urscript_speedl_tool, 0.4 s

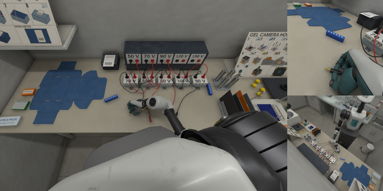R -79 717 285, -37 88 -30, -63 0 78, 0, tips 18 36 106, 19 56 108, 7 44 65, -10 40 58, -21 40 53. Base. Head -20 60. Camera 713, 0 87 49, 100 0 0

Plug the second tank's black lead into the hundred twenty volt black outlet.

speedl(in_tool([0.068, 0.046, -0.182, -0.35, -0.33, -0.40]), a=5)
rq_move(254)
set_thumb([-0.001, -0.009, 0.010])
set_index([-0.001, 0.006, 0.008])
set_middle([0.000, 0.003, -0.008])
set_ring([-0.001, 0.004, -0.008])
set_little([-0.001, 0.004, -0.005])
set_base([0.000, 0.000, 0.000])
set_head([0.00, 0.00])
